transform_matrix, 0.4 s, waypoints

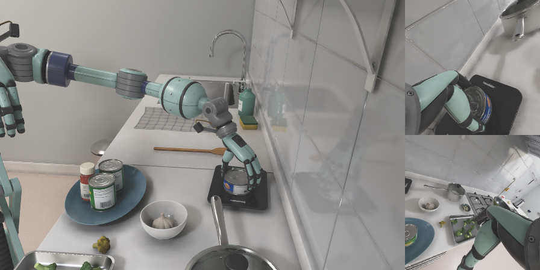R 498 73 300, 0 0 -100, 100 0 0, 96, tips 15 -12 123, 21 106 124, 4 106 125, -13 107 122. L 682 587 47, -1 0 -100, -99 -17 1, 77, tips 15 -1 124, 21 -92 126, 4 -94 125, -12 -89 122. Camera 1213 -61 555, -67 63 -40, 67 74 4
right matrix: 0.001 1.000 0.000 0.498 1.000 -0.001 -0.001 0.073 -0.001 0.000 -1.000 0.300; gripper: 0.096; thumb: 0.015 -0.012 0.123; index: 0.021 0.106 0.124; middle: 0.004 0.106 0.125; ring: -0.013 0.107 0.122
left matrix: 0.172 -0.985 -0.010 0.682 -0.985 -0.172 0.002 0.587 -0.004 0.010 -1.000 0.047; gripper: 0.077; thumb: 0.015 -0.001 0.124; index: 0.021 -0.092 0.126; middle: 0.004 -0.094 0.125; ring: -0.012 -0.089 0.122

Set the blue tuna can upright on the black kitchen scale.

left matrix: 0.172 -0.985 -0.016 0.681 -0.985 -0.172 0.002 0.587 -0.004 0.015 -1.000 0.046; gripper: 0.079; thumb: 0.015 0.000 0.124; index: 0.021 -0.093 0.126; middle: 0.004 -0.095 0.125; ring: -0.012 -0.090 0.122
